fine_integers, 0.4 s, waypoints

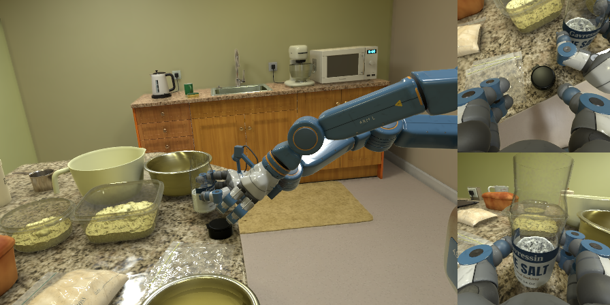R 837 41 984, 96 28 -5, 28 -96 0, 53, tips 0 -36 115, 15 39 117, -16 39 117. L 748 152 996, 71 -5 -71, -21 -97 -14, 64, tips 0 44 116, 15 -42 117, -15 -42 117. Camera 651 841 1338, 14 -94 -30, -99 -12 -8
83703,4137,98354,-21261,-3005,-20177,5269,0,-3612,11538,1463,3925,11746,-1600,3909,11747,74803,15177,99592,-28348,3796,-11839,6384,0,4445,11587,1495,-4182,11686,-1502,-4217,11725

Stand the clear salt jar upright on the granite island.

84086,4656,96349,-21256,-2986,-20215,3782,0,-1315,10540,1542,1769,11090,-1518,1777,11089,70116,18726,103791,-28369,3801,-11791,6309,0,4349,11580,1483,-4194,11677,-1503,-4166,11720
